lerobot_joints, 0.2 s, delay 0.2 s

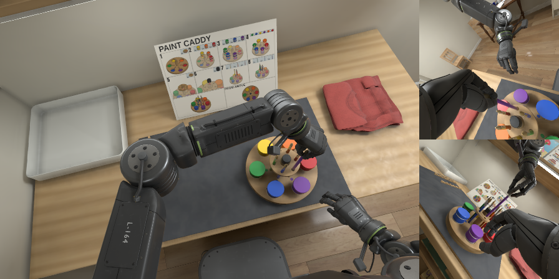R joints 37 94 -121 136 -80 -51 129, 244 -278 126, 40 15 -91, 85 31 42, 20, tips 13 23 104, 20 56 105, 5 55 105, -8 34 56, -18 33 50. L joints 80 -9 -91 73 105 -59 -45, 376 -230 243, 2 0 -100, 50 86 1, 0, tips 13 -32 105, 20 -41 105, 5 -45 105, -9 -35 50, -18 -34 45. Torso joints 789. Base. Camera 195 10 894, 40 0 -91, -22 -97 -9
{"right_j1.pos": 37.4, "right_j2.pos": 94.1, "right_j3.pos": -120.6, "right_j4.pos": 136.1, "right_j5.pos": -79.6, "right_j6.pos": -50.5, "right_j7.pos": 129.1, "right_grip.pos": 25, "right_thumb_x.pos": 12.9, "right_thumb_y.pos": 23.2, "right_thumb_z.pos": 104.2, "right_index_x.pos": 20.0, "right_index_y.pos": 55.6, "right_index_z.pos": 105.4, "right_middle_x.pos": 5.5, "right_middle_y.pos": 55.5, "right_middle_z.pos": 105.2, "right_ring_x.pos": -8.0, "right_ring_y.pos": 33.8, "right_ring_z.pos": 55.8, "right_little_x.pos": -18.0, "right_little_y.pos": 32.9, "right_little_z.pos": 50.0, "left_j1.pos": 80.5, "left_j2.pos": -9.0, "left_j3.pos": -91.1, "left_j4.pos": 73.3, "left_j5.pos": 104.8, "left_j6.pos": -59.4, "left_j7.pos": -45.1, "left_grip.pos": 0, "left_thumb_x.pos": 12.8, "left_thumb_y.pos": -31.7, "left_thumb_z.pos": 104.6, "left_index_x.pos": 20.2, "left_index_y.pos": -41.4, "left_index_z.pos": 105.3, "left_middle_x.pos": 4.8, "left_middle_y.pos": -45.3, "left_middle_z.pos": 105.4, "left_ring_x.pos": -8.5, "left_ring_y.pos": -34.6, "left_ring_z.pos": 50.0, "left_little_x.pos": -18.1, "left_little_y.pos": -34.3, "left_little_z.pos": 45.5, "t1.pos": 788.8, "forward.pos": 0.0, "left.pos": 0.0, "turn_left.pos": 0.0}

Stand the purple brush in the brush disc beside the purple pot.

{"right_j1.pos": 37.4, "right_j2.pos": 94.1, "right_j3.pos": -120.6, "right_j4.pos": 136.1, "right_j5.pos": -79.6, "right_j6.pos": -50.5, "right_j7.pos": 129.1, "right_grip.pos": 25, "right_thumb_x.pos": 12.9, "right_thumb_y.pos": 23.0, "right_thumb_z.pos": 104.2, "right_index_x.pos": 19.9, "right_index_y.pos": 55.1, "right_index_z.pos": 104.9, "right_middle_x.pos": 5.5, "right_middle_y.pos": 55.5, "right_middle_z.pos": 105.1, "right_ring_x.pos": -8.1, "right_ring_y.pos": 33.8, "right_ring_z.pos": 55.9, "right_little_x.pos": -17.9, "right_little_y.pos": 32.9, "right_little_z.pos": 50.0, "left_j1.pos": 79.4, "left_j2.pos": -9.0, "left_j3.pos": -91.7, "left_j4.pos": 73.2, "left_j5.pos": 103.9, "left_j6.pos": -58.4, "left_j7.pos": -45.6, "left_grip.pos": 0, "left_thumb_x.pos": 12.7, "left_thumb_y.pos": -37.7, "left_thumb_z.pos": 102.8, "left_index_x.pos": 20.0, "left_index_y.pos": -39.3, "left_index_z.pos": 104.3, "left_middle_x.pos": 4.6, "left_middle_y.pos": -40.1, "left_middle_z.pos": 102.9, "left_ring_x.pos": -8.6, "left_ring_y.pos": -34.7, "left_ring_z.pos": 49.7, "left_little_x.pos": -17.8, "left_little_y.pos": -34.3, "left_little_z.pos": 45.5, "t1.pos": 788.8, "forward.pos": 0.0, "left.pos": -0.1, "turn_left.pos": 0.0}
